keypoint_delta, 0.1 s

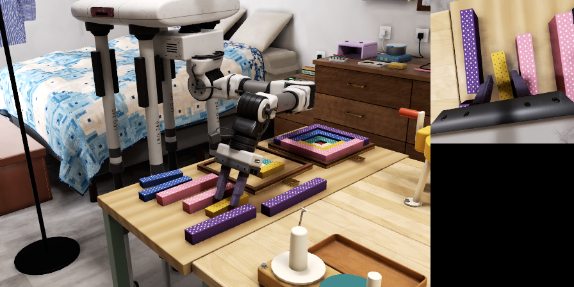R 7 502 973, -32 90 -30, -69 0 73, 41. Camera 1391, -1 35 94, 100 4 0

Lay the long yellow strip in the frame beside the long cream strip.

R500500500473500529528500471
